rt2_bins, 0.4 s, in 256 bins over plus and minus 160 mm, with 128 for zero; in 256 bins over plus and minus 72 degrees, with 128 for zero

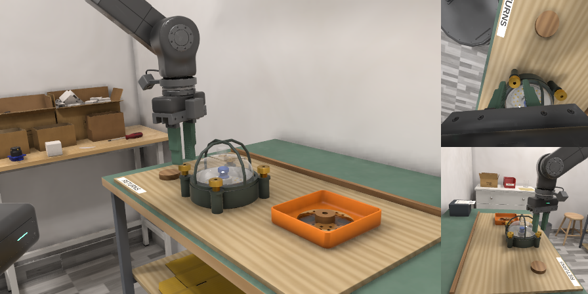R 473 151 92, 0 0 -100, 46 89 0, 32. Camera 616 -608 298, -9 97 -24, 100 8 -5

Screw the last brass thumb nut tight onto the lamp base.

0 128 128 120 128 128 186 255
